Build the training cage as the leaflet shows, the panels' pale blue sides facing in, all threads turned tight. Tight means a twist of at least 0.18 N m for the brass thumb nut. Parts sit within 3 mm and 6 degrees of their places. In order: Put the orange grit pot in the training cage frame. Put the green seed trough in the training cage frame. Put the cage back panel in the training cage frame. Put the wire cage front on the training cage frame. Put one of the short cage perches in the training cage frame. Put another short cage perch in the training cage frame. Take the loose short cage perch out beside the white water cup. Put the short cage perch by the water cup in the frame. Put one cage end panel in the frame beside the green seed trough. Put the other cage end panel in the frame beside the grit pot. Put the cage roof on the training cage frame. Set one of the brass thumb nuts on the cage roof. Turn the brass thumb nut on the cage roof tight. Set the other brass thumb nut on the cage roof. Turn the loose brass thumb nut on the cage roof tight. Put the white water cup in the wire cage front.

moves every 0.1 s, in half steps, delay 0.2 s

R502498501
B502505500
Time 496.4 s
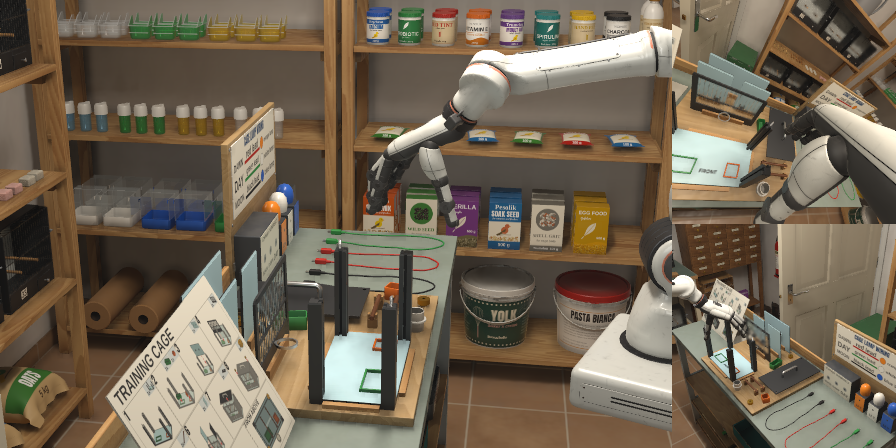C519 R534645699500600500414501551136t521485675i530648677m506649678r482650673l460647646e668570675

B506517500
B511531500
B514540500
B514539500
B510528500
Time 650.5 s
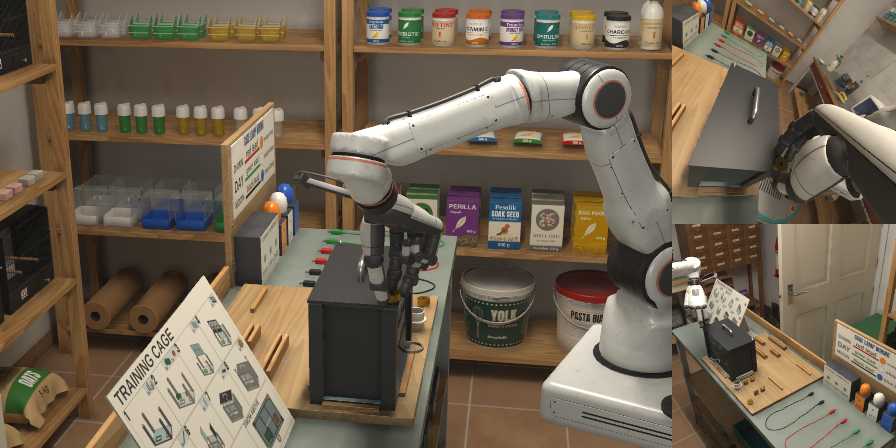C519 R522658638501600500549500587027t521543676i534591678m508591677r486559582l469557574e603577649

R502494501499398502500r499501505
R504496501499400502500r499500503l501500502
R504498501499402502500r500499502l501500502
R504496501499402504500r500499502
R504496501499406504500l500499502
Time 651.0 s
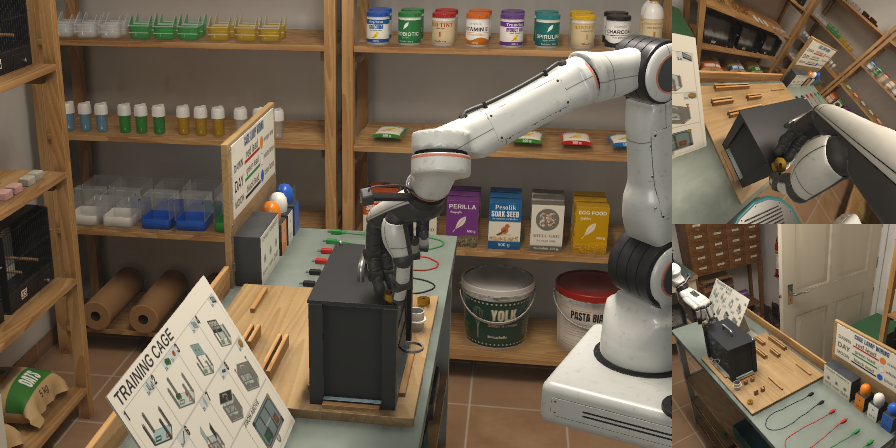C519 R522657637502600500457501590029t521541677i534591678m508591677r486559591l469557581e628570659

R505496504499412504500r500499502
R503498503499426504500l501499501
R503498503497436503500l501499501
R503496503497446503500
R500496504497452503500
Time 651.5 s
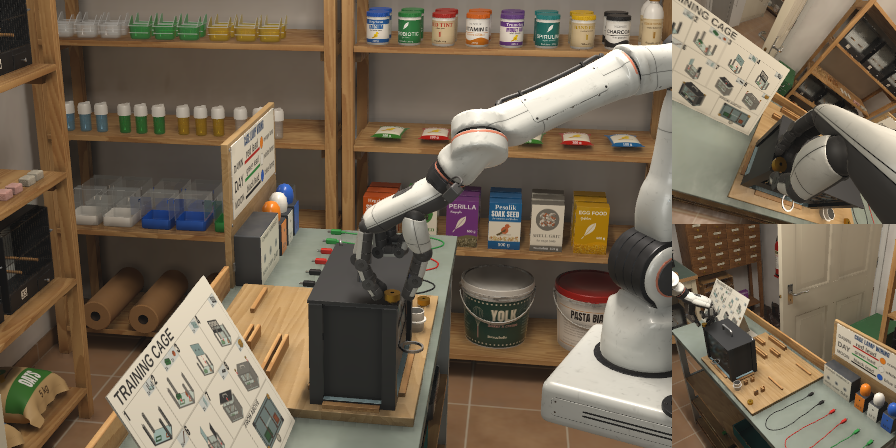C519 R523657637502600501404502527029t521541677i534591678m508591677r486557593l469556584e649570669

R500498504499456502500
R500498504499460502500
R501498503497462501500
R501498503498462499500
R500500504498460499500
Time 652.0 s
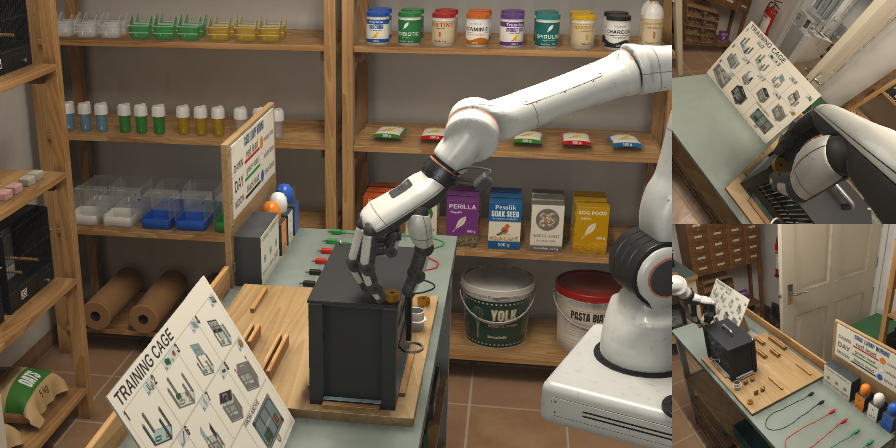C519 R523657637501600501402501481029t521541677i534591678m508591678r486557594l470555585e653570667

R500498504497456501500
R501498503498452499500
R499498502498450499500
R499500502498444499500
R501500503498436499500
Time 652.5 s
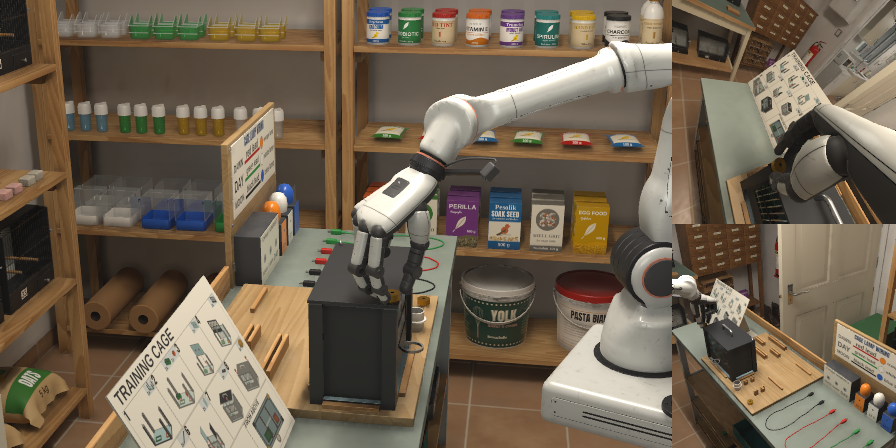C519 R523657638500600501418501443029t521541677i534591678m508591677r486557594l470555585e648570665

R501502503499430497500
R501502503499424497500t500504500i500497500m500498500
R501504503499420497500t500506500i500495500m500496500
R500504504499424497500i500495500
R499502504500454496500t500500499i500495500m500496500
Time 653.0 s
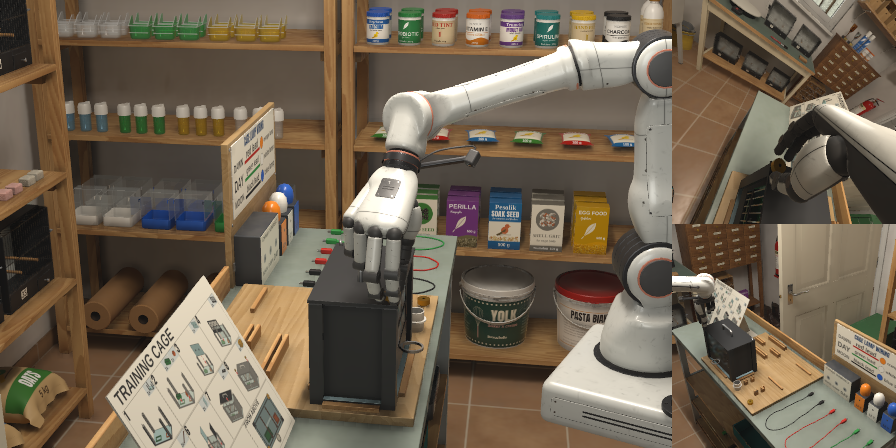C519 R522657637499600501467500406028t521542677i534591678m508591677r486557594l470555585e630569665

R500500500500486496500t500499499i500499500m500496500
Rt501509498i499496499m500498499r500500499
Rt502526493i498490496m500493496r500500496l501501497
Rt504538486i497483493m500487493l501501496
Rt505539484i497481492m499486493r500500496l501501496
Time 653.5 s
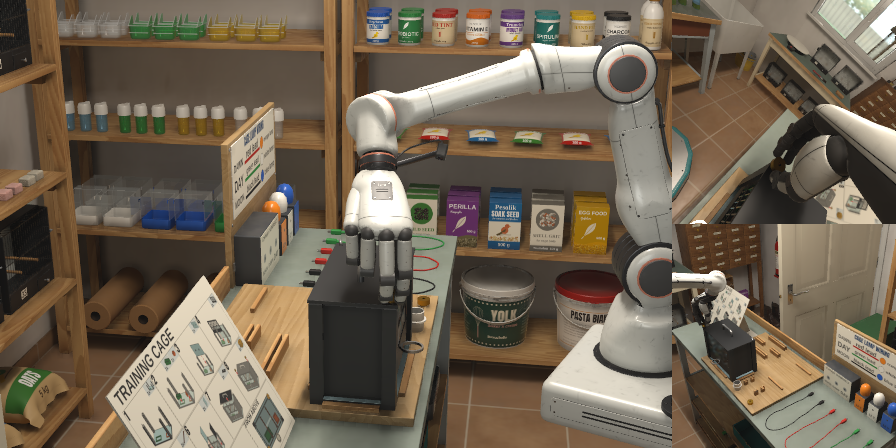C519 R522658638500600500503500400020t521544676i534586678m508585677r486557594l470555585e617571665

R504498500498506499500t505537485i497481493r500500496l501501496
R504498500498516499500t505535486m499487494r500501496
R505498498500538500500t505534487r500501496l500501497
R503498497500566500500t506533488i496482494m500488495r500501496l500501497
R505498498500582500500t506531488i497483494m500489495r500501496l500501497
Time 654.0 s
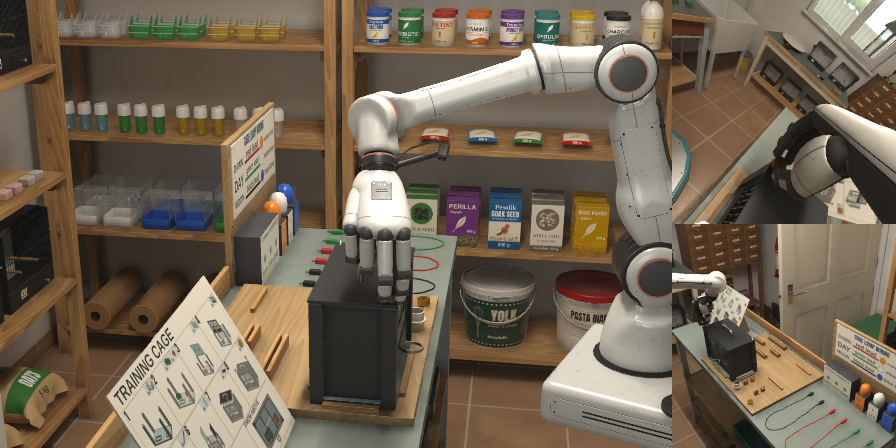C519 R522658638500600499497499400016t520548676i534586678m508584676r486557587l470557578e618571666

R505498498499582502500t505530489i497484495m500490496r500501496l500501497
R505498498500574504500t505528490i497484495m500491496l500501497
R503498497501566503500t505527491i497485495r499502498
R503498497501558503500t505526492i497486495m500492497
R503498497501554503500t505525492r499502499
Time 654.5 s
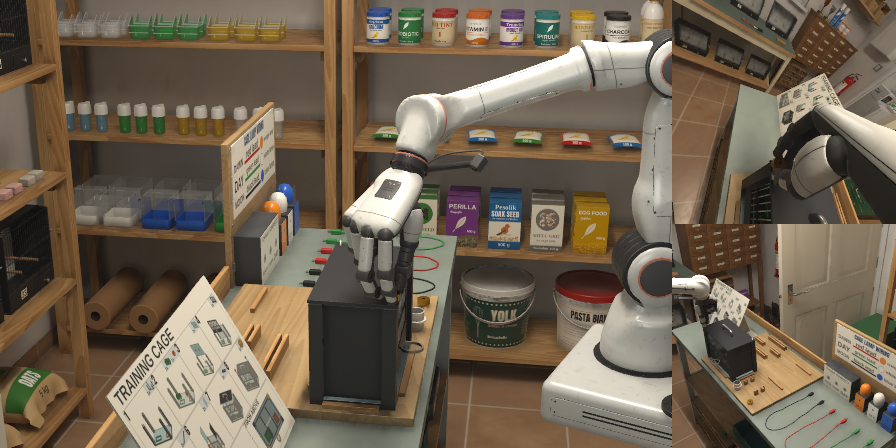C519 R522658638501600500435501424016t520547676i534586678m508584676r486559581l469559573e640569664

R503498497499550502500t505524492i498487496
R503498497499546502500t505523492m500493497
R503498497501544503500i498488496
R503500497502542501500t505522493
R503500497500542500500
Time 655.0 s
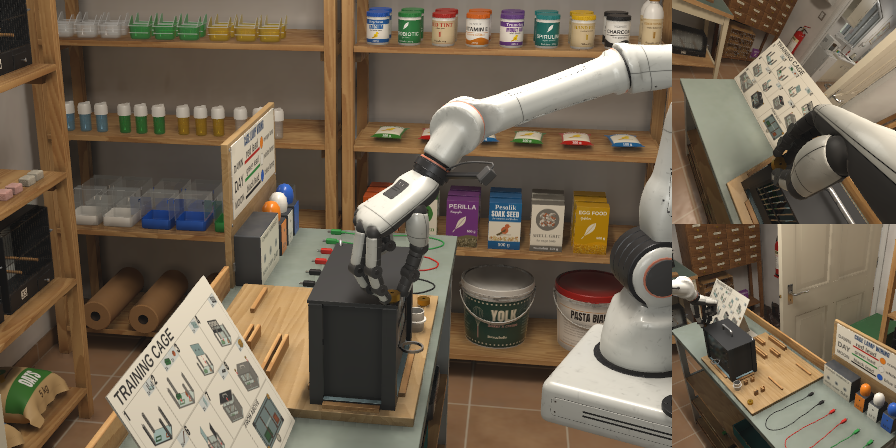C519 R522658638501600499406501465017t520547676i534586678m509584676r485561580l469559572e651570666

R501498496500542500500
R501498496502546501500t506523492i497487495
R501500496502552501500
R501500496500558500500
R499498497500566500500t506526491i497485495m499490496
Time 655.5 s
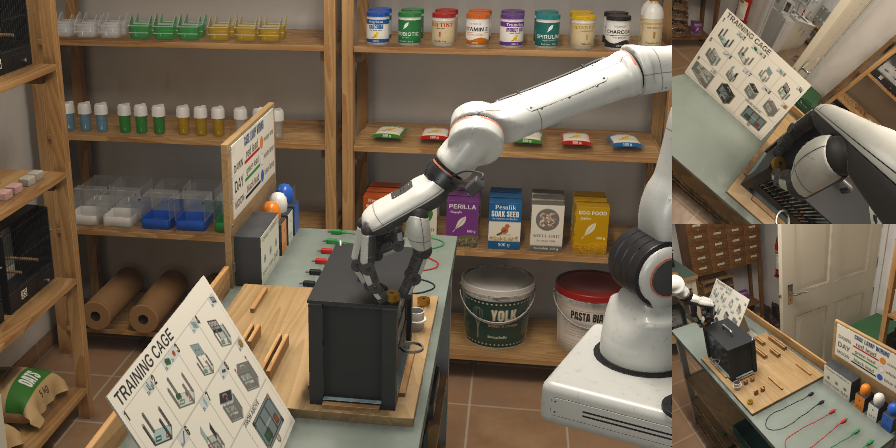C519 R523658638501600499400501505017t520547676i534586678m509585677r485561580l469559572e653570669

R499498497502574501500t506527490i497483494
R499498497503586499500t506528490m499490495
R499498497501596498500m500490496
R498498499501602498500
R498498499503604499500
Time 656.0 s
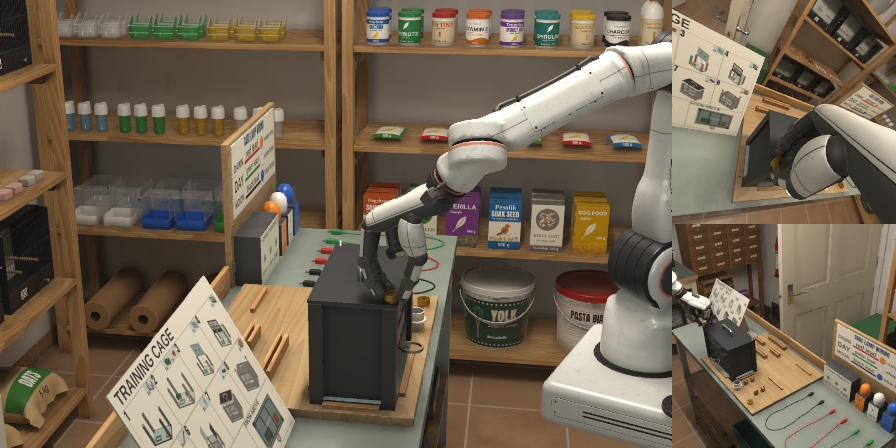C519 R523658638500600499425501566016t522548676i533587678m508584676r485561580l469559572e641569666

R497498501501606496500
R497498501501606498500
R499498504501606498500t504527491m500491496
R499498504501598498500t503520494i498487496m500494497
R499500504499570497500t501507498i499496499m500498499
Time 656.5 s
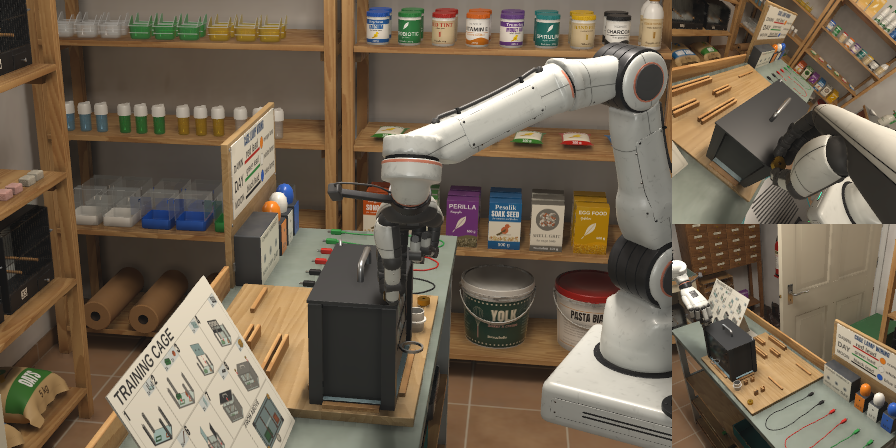C519 R522658637499600500514501599016t522548676i533587678m509583676r485561580l469559572e613573652

R501498503499538497500t500499500i500501500m500501500
R503498503500516500500i500501500m500501500
Rt501499500i500502500m500502500
Rt501499500i500503500m500502500
Rt501497499i500504500m500504500
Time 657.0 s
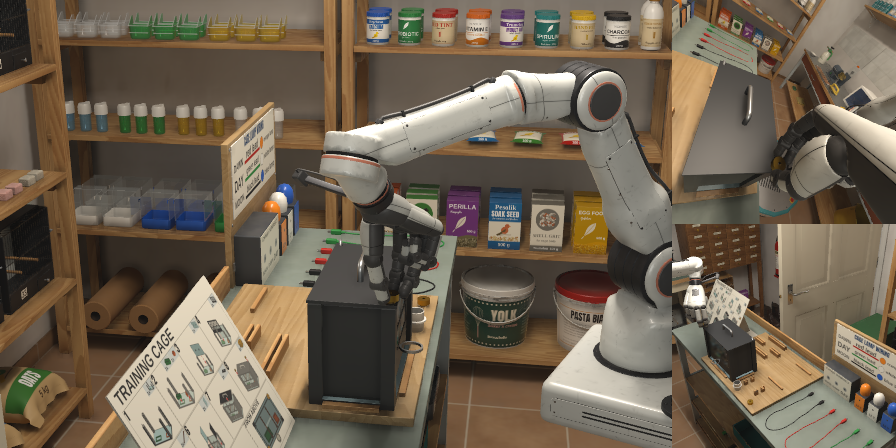C519 R522658637500600500564500577020t521545677i534588678m509585677r485561580l469559572e599579648

hold
R502498501500494500500i500501500
R502496501500458500500r501498503l500499502
R502496501500420500500t499500501m500502501r501499505l500497508
R504494500500402500500r501496507l500499506
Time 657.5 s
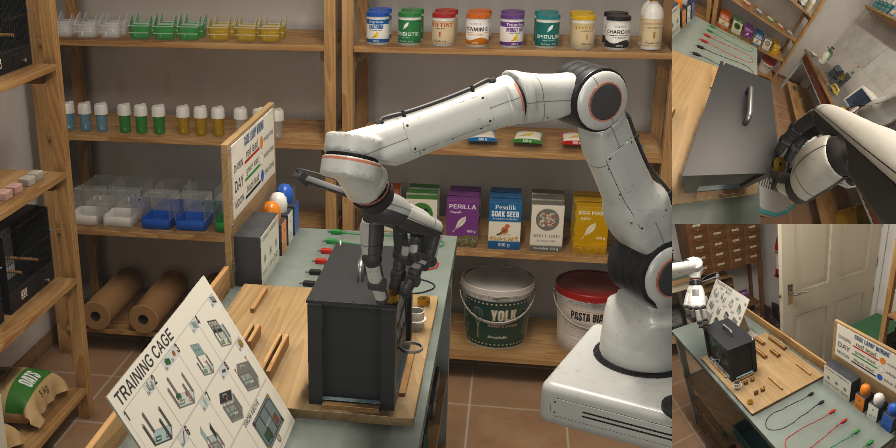C519 R522658637500600500562500578028t522541676i534592678m509589677r485561580l469559572e600579648

R504492500500398500500m500502501r500498508l500499503
R504494500499400502500r499499506l502498504
R504496501499400502500r499501505l502498504
R504496501499400502500r500500503l501499504
R504496501499402504500r500500502
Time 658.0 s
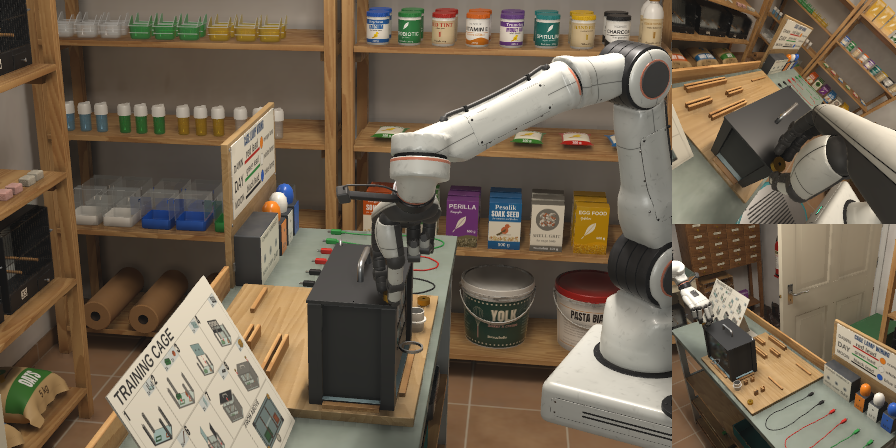C519 R522657637502600500480501598029t521541677i534592678m509591678r486557590l469556580e621571655

R504498501499404504500l500500502
R504498501499410504500
R503498503497420503500
R505496504497434503500
R503496503499444504500
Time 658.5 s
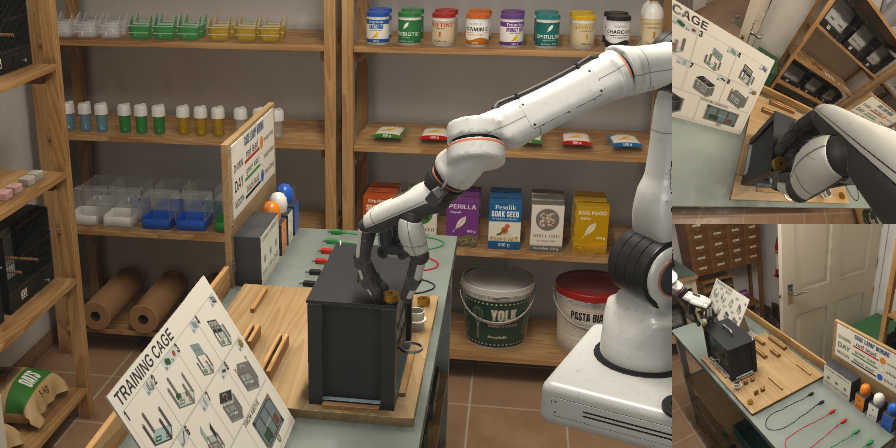C519 R522658637502600501410502543029t521541677i534592678m509592678r486557594l470555584e645569668

R501496503499452504500
R500496504497456501500
R500498504497458501500
R500498504497460501500
R501498503497460501500
